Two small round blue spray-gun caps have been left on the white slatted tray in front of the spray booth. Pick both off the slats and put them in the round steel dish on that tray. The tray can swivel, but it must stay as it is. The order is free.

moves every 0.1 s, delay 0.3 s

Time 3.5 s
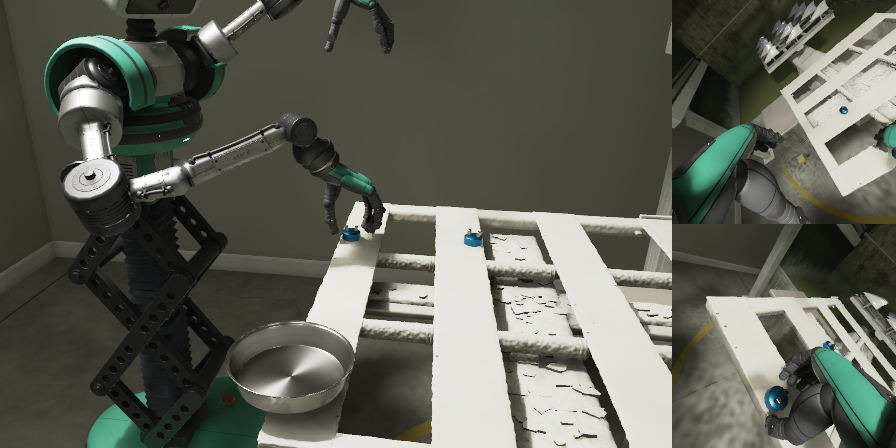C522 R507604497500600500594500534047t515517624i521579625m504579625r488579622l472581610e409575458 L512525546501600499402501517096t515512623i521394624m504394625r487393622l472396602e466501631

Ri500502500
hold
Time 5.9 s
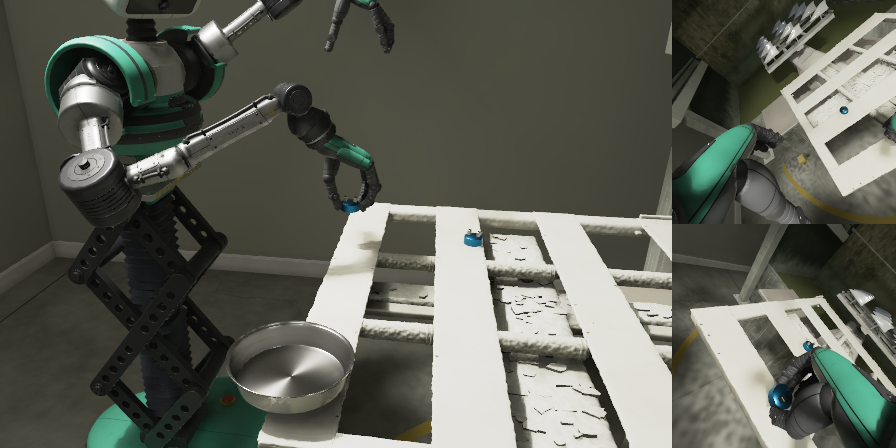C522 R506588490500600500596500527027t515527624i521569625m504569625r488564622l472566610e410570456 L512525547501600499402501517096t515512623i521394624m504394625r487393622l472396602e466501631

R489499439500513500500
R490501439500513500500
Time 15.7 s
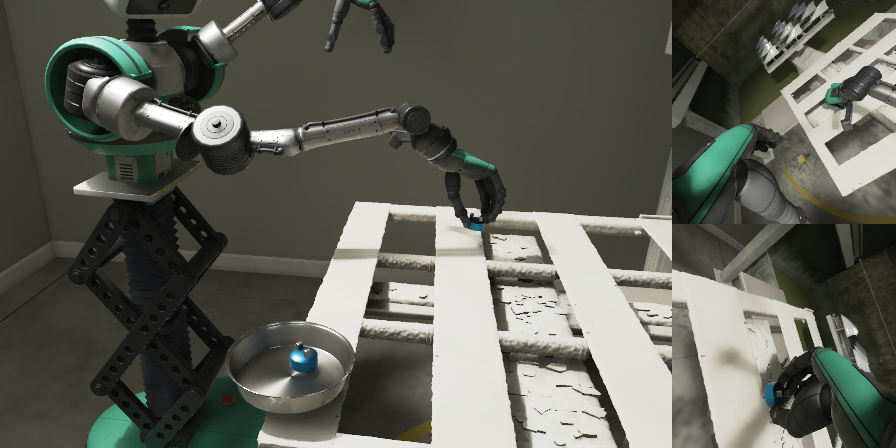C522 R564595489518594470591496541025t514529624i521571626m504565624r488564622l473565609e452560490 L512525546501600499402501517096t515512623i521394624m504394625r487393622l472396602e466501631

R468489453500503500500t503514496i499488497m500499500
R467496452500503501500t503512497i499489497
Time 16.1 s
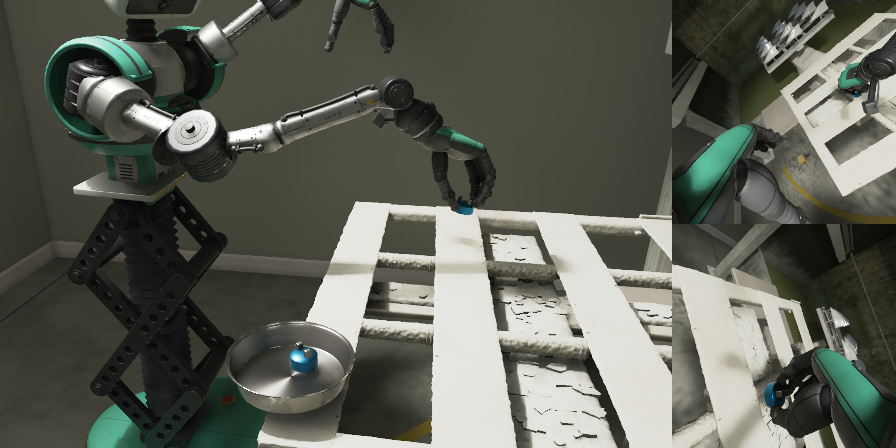C522 R554584474517594470592495538024t514528624i522570626m504564624r488562622l473564609e445560479 L512525546501600499402501517096t515512623i521394624m504394625r487393622l472396602e466501631

R467501452500503500500i499489497m500501500
R466501452500503500500t502513496i499486497m500499500
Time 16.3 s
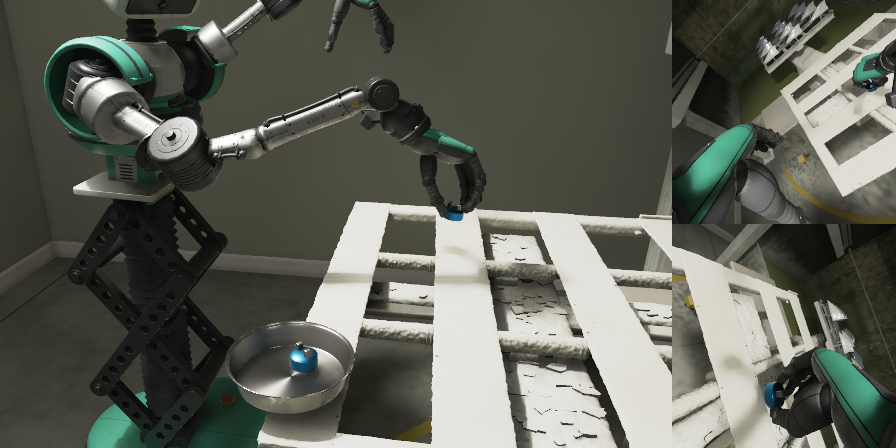C522 R547583465516594469593496536024t515528624i522571626m504564625r488562622l473564609e440562472 L512525546501600499402501517096t515512623i521394624m504394625r487393622l472396602e466501631

R466501452501503501500t502515496e471497479
R466501452501503501500t502516496l500499500e471494480
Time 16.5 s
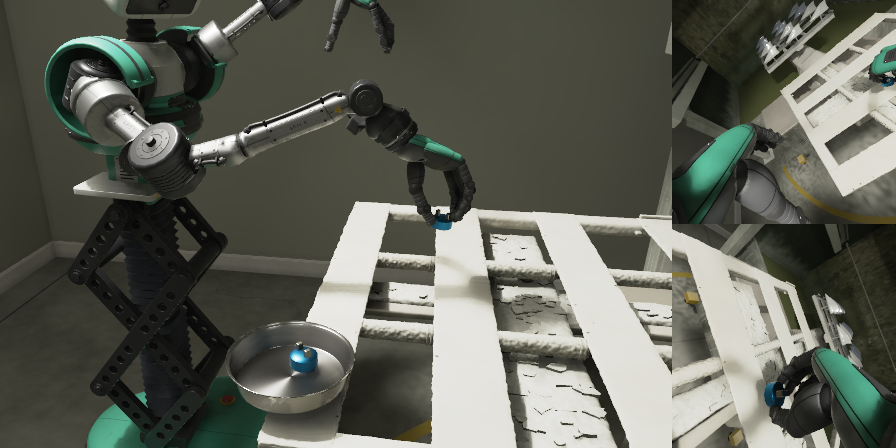C522 R539583453516594469594495534025t515528624i522571626m505565625r488562622l473564609e431563464 L512525547501600499402501517096t515512623i521394624m504394625r487393622l472396602e466501631

R467501453500503500500
R467501453500503500500i499485496m500498499
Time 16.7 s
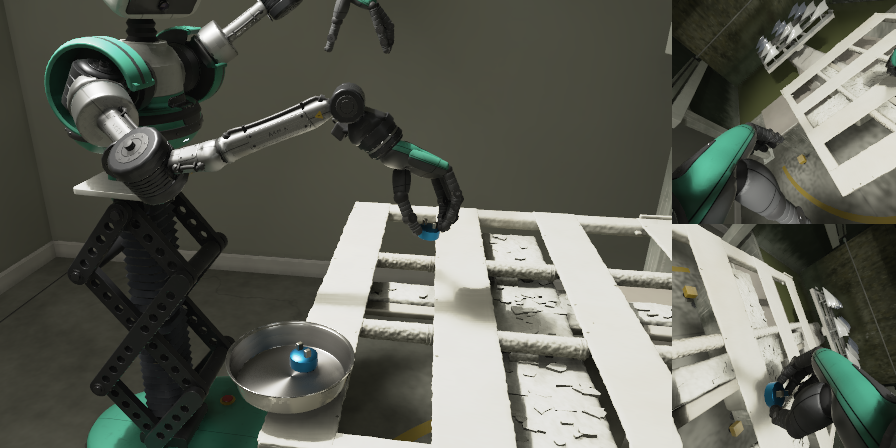C522 R534583446516594469595495532024t515528624i522570626m504565625r488562622l473564609e428564462 L512525546501600499402501517096t515512623i521394624m504394625r487393622l472396602e466501631

R467501453500503500500t502514496i499487496
R467501452501503501500t502513497i499488497m500499500
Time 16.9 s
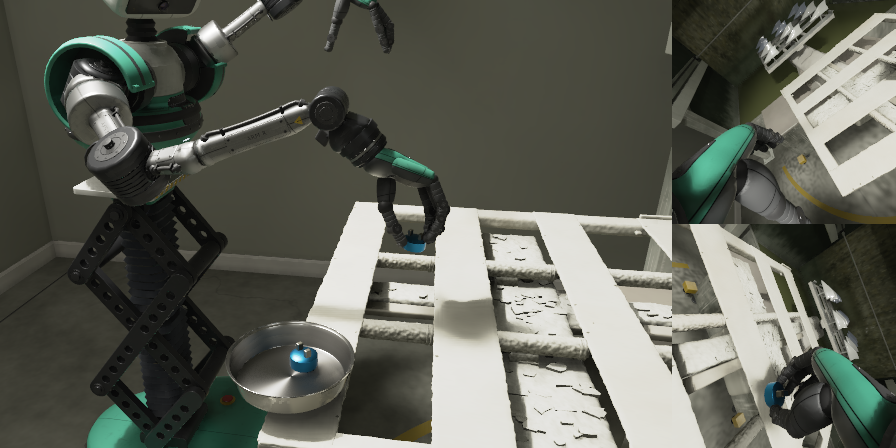C522 R525583434515594469595495530024t515529624i522571626m504565625r488562622l473563609e419562456 L512525546501600499402501517096t515512623i521394624m504394625r487393622l472396602e466501631

R467501453501503500500t502512497
R466501453500503500500t502514496i498486497m500499500
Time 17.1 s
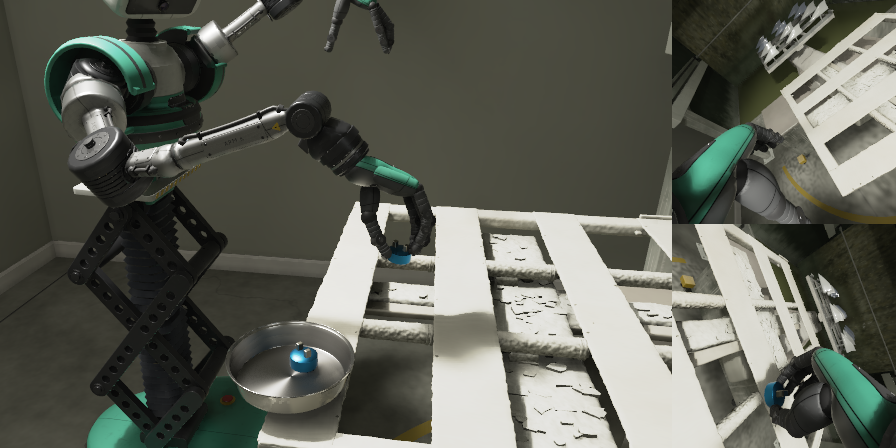C522 R520584427514594468596495529024t515529624i522571626m504564625r488562622l473563609e416562455 L512525546501600499402501517096t515512623i521394624m504394625r487393622l472396602e466501631

R466502453500503500500
R467502454500503501500
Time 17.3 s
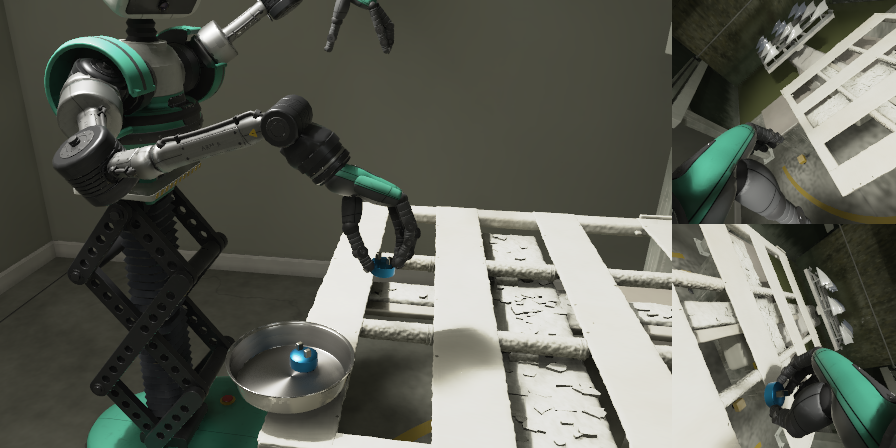C522 R512584415513594469596495526024t515528624i522571626m504564625r488562622l473563609e410560452 L512525546501600499402501517096t515512623i521394624m504394625r487393622l472396602e466501631

R468503454500503500500t502513497i500488497
R468503455500503500500t502511497i500489497
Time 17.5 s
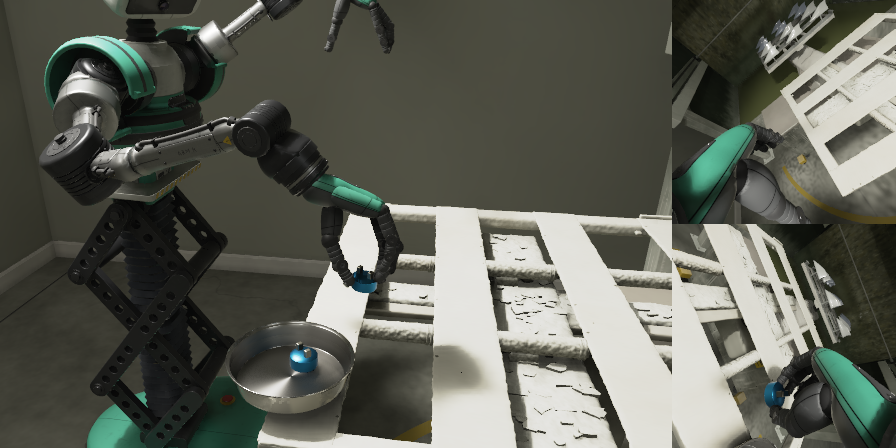C522 R507584408513594468597495525024t515528624i521571626m504564625r488562622l473563609e408560451 L512525546501600499402501517096t515512623i521394624m504394625r487393622l472396602e466501631

R470505459500503500500m500500499
R475507466500503500500t502510498i499490498m500501500
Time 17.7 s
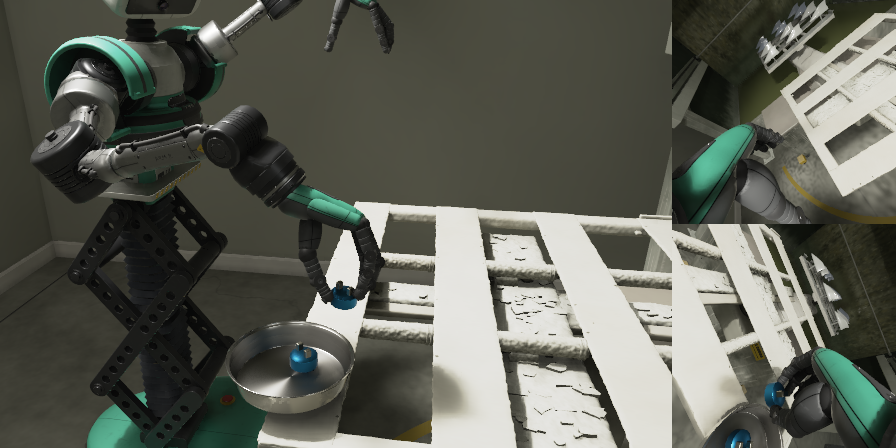C522 R501584398512594468597495523024t515528624i521571626m504564625r488562622l473563609e405559450 L511525546501600499402501517096t515512623i521394624m504394625r487393622l472396602e466501631

R483510476500503500500t502511497i499488497
R491513487t502515496i499486497m500499500
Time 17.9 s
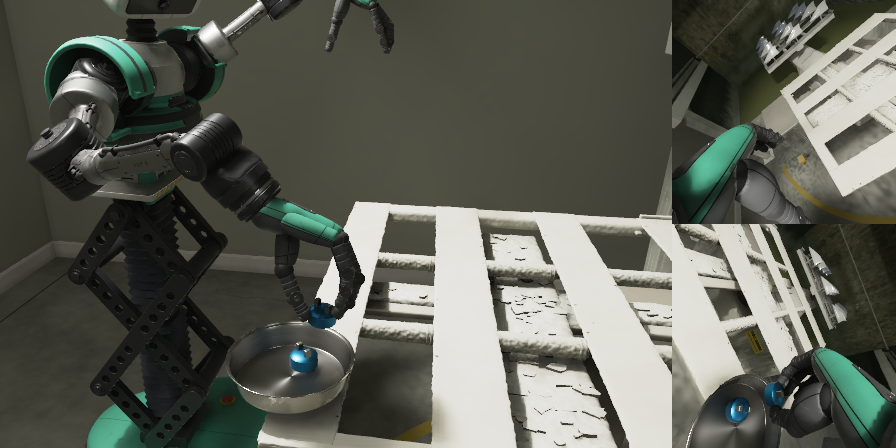C522 R493585387512594468598495520024t515528624i521570626m504564625r488562622l473563609e405557450 L512525546501600499402501517096t515512623i521394624m504394625r487393622l472396602e466501631

R497511496m500498500
Rt502516495i499485496r500499500
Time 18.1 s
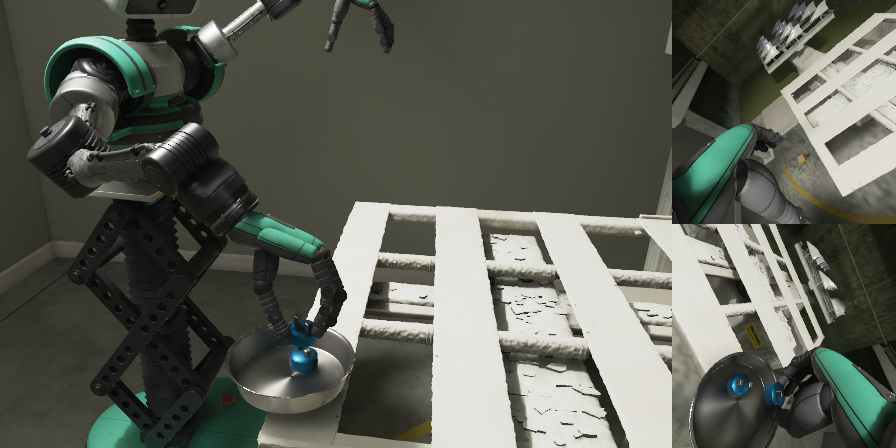C522 R489587381511594468598494518025t515528624i521571626m504565625r488562622l473563609e405556450 L511525546501600499402501517096t515512623i521394624m504394625r487393622l472396602e466501631

Rt502516496
Rt502514496i500487497
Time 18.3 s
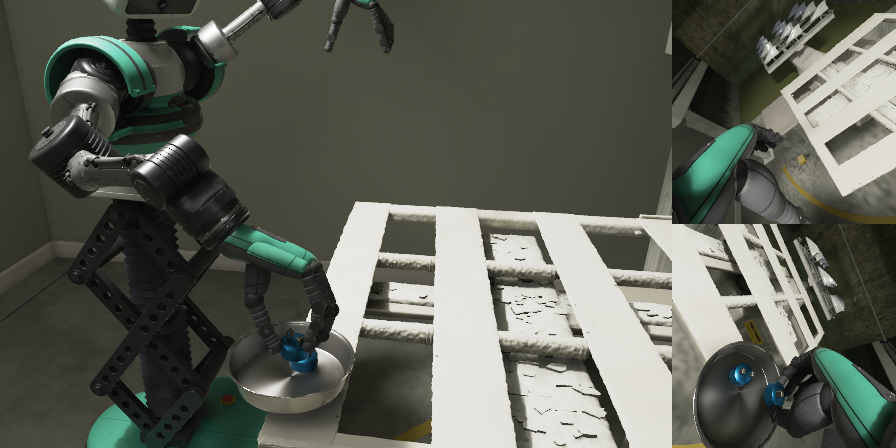C522 R488590380511594468598495517025t515528624i521570626m504565625r488562622l473563609e405557450 L511525546501600499402501517096t515512623i521394624m504394625r487393622l472396602e466501631

Rt502513497i500488497
R500501500t502511497i500489497
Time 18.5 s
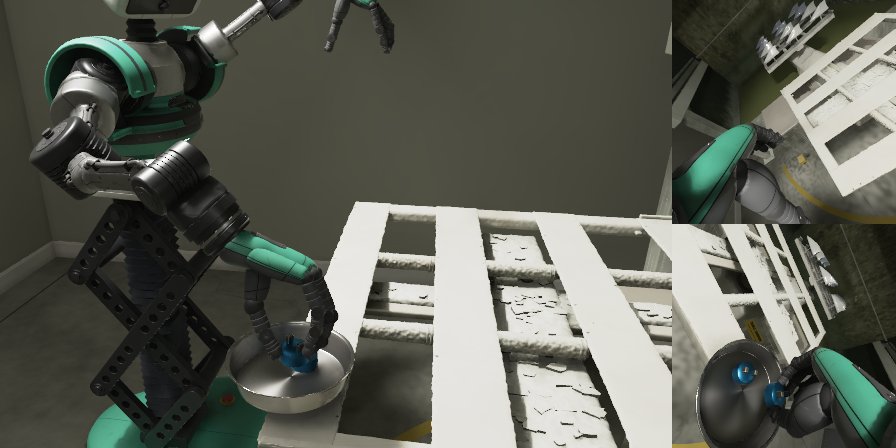C522 R488590380511594468598495517024t515528624i521570626m504564625r488562622l473563609e405557450 L512525546501600499402501517096t515512623i521394624m504394625r487393622l472396602e466501631

R500508499m501500500
R500516499t501510498i499490498
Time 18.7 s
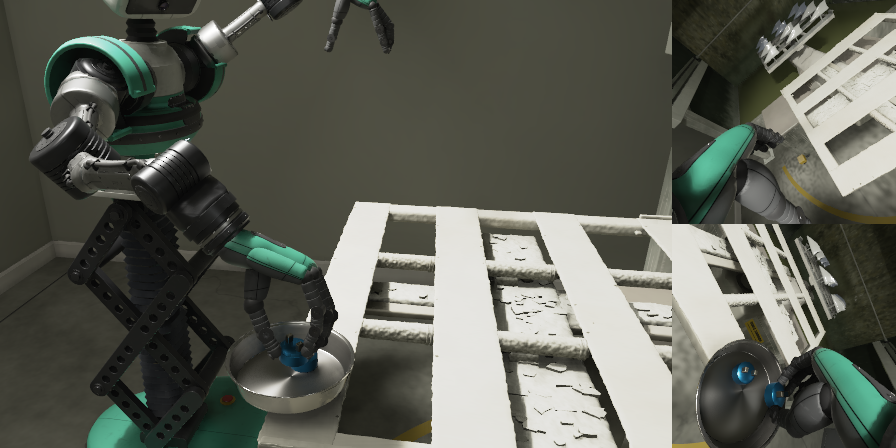C522 R488590380511594468598495517024t515528624i521570626m504564625r488561622l473563609e405557450 L512525546501600499402501517096t515512623i521394624m504394625r487393622l472396602e466501631

R500522499t501511497i499488497
R500522500t501513497i499487497m500499500
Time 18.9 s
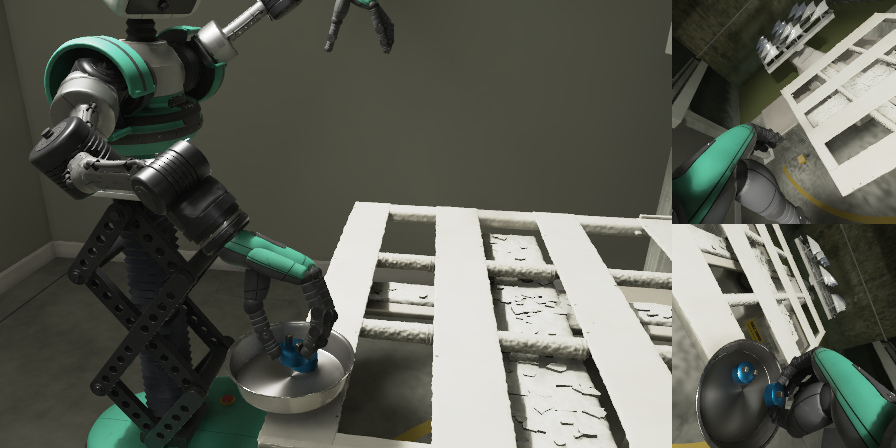C522 R488591380511594468598495517024t515528624i521570626m504564625r488561622l473563609e405557450 L511525546501600499402501517096t515512623i521394624m504394625r487393622l472396602e466501631

R500519500
R499513501t502513497
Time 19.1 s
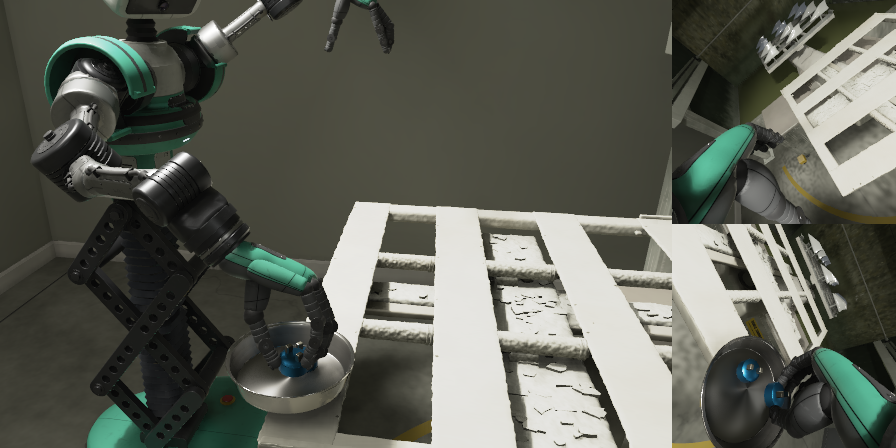C522 R488594380511594468598495517025t515528624i521570626m505564625r488561622l473563609e405558450 L512525546501600499402501517096t515512623i521394624m504394625r487393622l472396602e466501631

R499507501t502512497i499489498
R499505500
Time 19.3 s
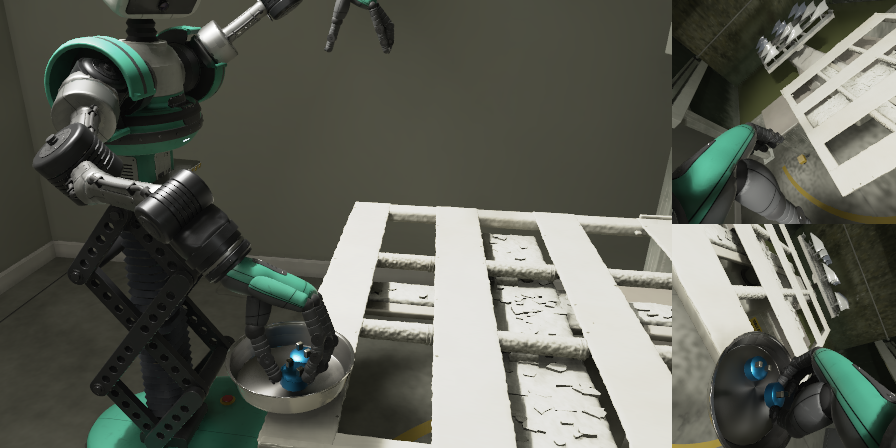C522 R488600380511594468598495517025t515528624i521570626m505564625r488561622l473563609e406560451 L512525546501600499402501517096t515512623i521394624m504394625r487393622l472396602e466501631

hold
Rt502511498i500490498m500501501
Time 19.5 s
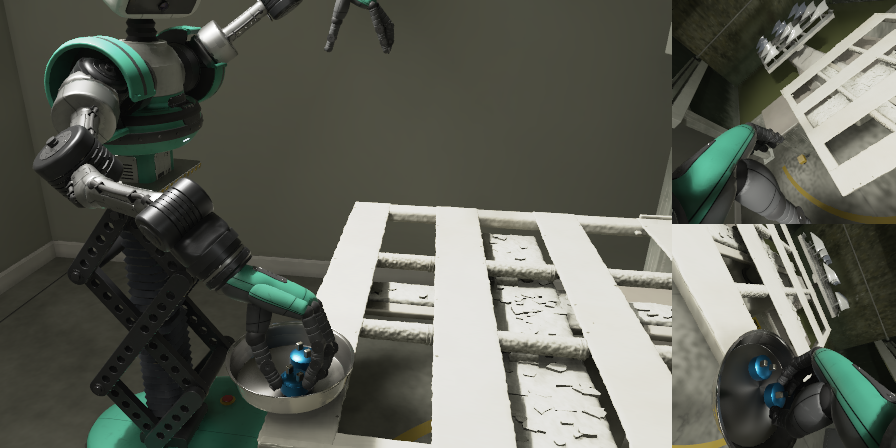C522 R488600380511594467598494517025t515527624i521570626m504564625r488561622l473563609e405561451 L511525547501600499402501517096t515512623i521394624m504394625r487393622l472396602e466501631

Rt502509498i500491498
hold
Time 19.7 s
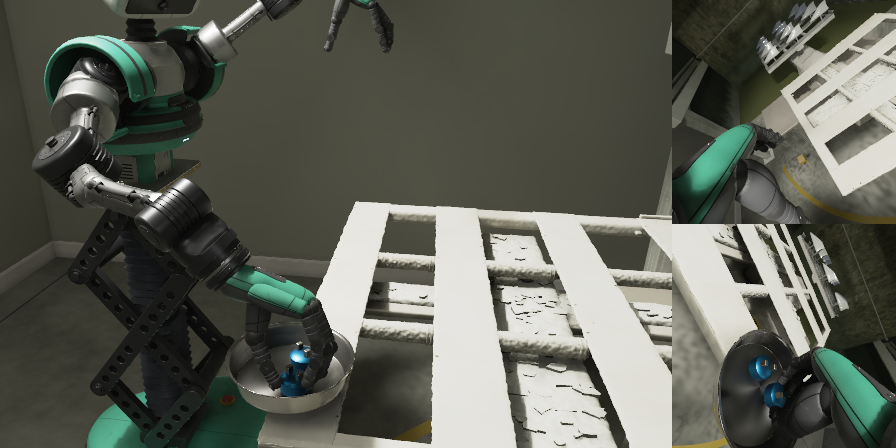C522 R488600380512594467598494517025t515527624i520570626m504564625r488561622l473563609e405561451 L511525547501600499402501517096t515512623i521394624m504394625r487393622l472396602e466501631

Rt501508498i500492498m500502501
Rt501507498i500493498
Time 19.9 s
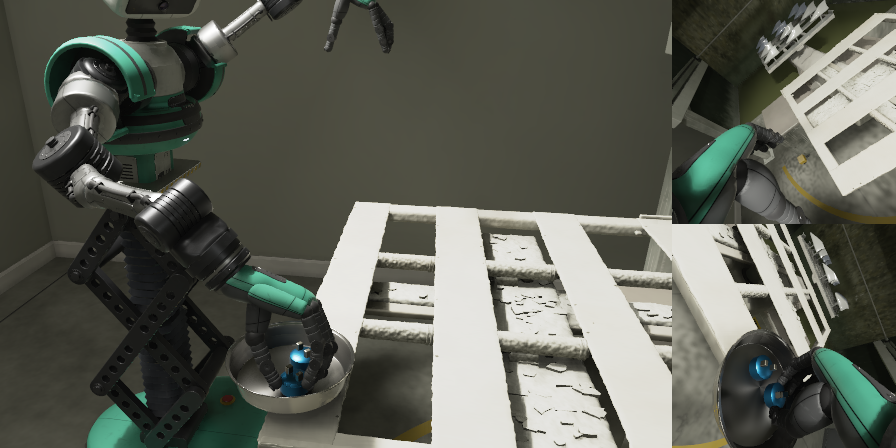C522 R488600380512594467598494517025t515527625i521570626m504564625r488561622l473563609e405561451 L511525547501600499402501517096t515512623i521394624m504394625r487393622l472396602e466501631

hold
Rt502510498i499491498m500499499
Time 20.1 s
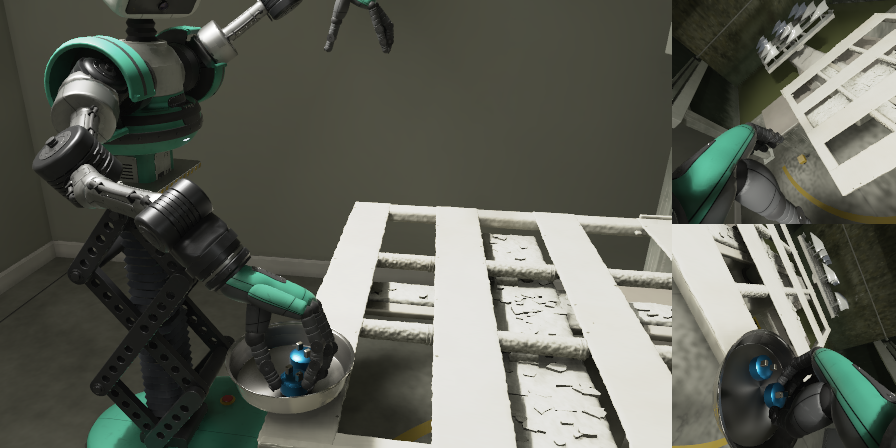C522 R488600380512594467598494517025t515527625i521570626m504564625r488561622l473563609e405561451 L511525547501600499402501517096t515512623i521394624m504394625r487393622l472396602e466501631

Rt502515497i499488498m500496499
Rt501508499i500494499m500498500
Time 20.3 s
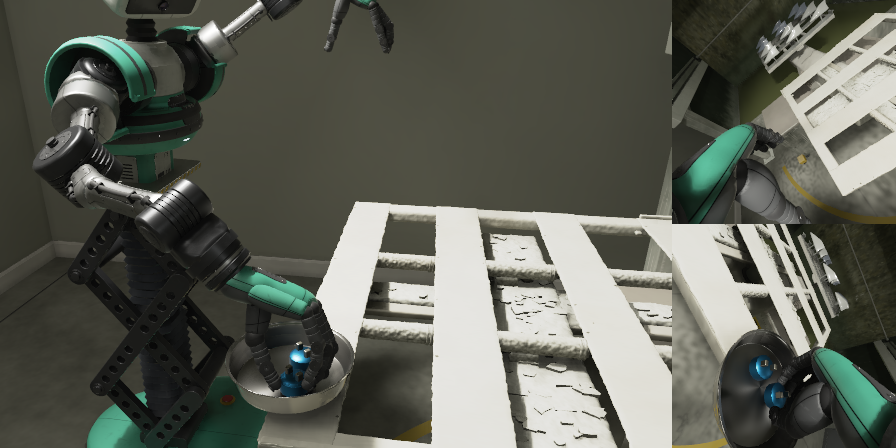C522 R488601380511594467598494517026t515527624i521570625m504566626r488561622l473563609e405561451 L511525547501600499402501517096t515512623i521394624m504394625r487393622l472396602e466501631

R500502500t500499500i501500500m500500501
Ri500501500m500502500r500501500l500501500
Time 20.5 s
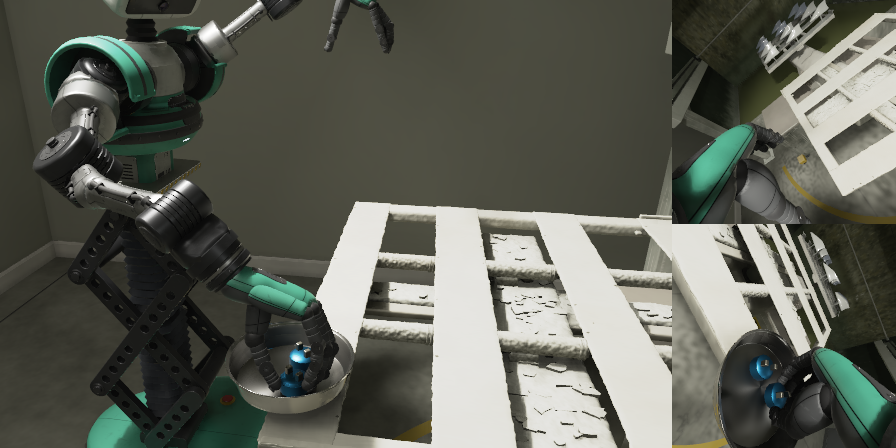C522 R488601380511594467598494517026t515527624i521570625m504566625r488561622l473563609e405561451 L511525547501600499402501517096t515512623i521394624m504394625r487393622l472396602e466501631

R500501500t500498500i500502500m500502500r500502500l500502500
R500496500t500498500i500502500m500503500r500503500l500503500
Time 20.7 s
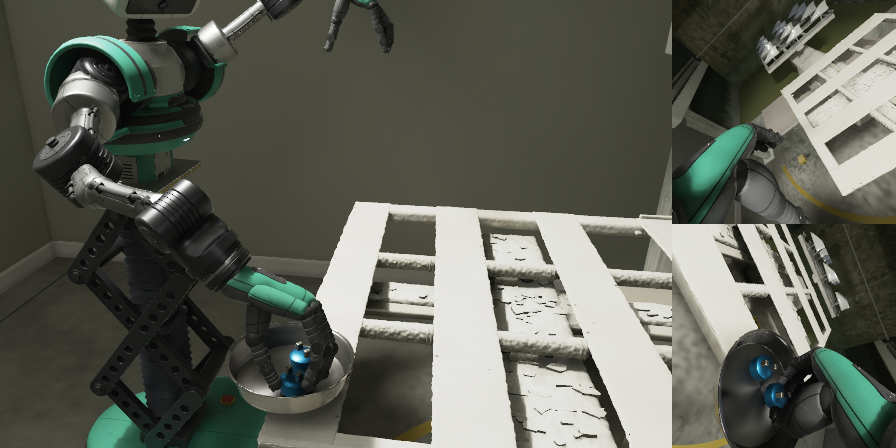C522 R488601380511594467598494517026t515527624i521570626m504566626r488561622l473563609e405561451 L511525547501600499402501517096t515512623i521394624m504394625r487393622l472396602e466501631

R499487500t501497500i500503500m500503500r500504500l500504500
R499474500t501492500i500508500m500510500r500511500l500513500
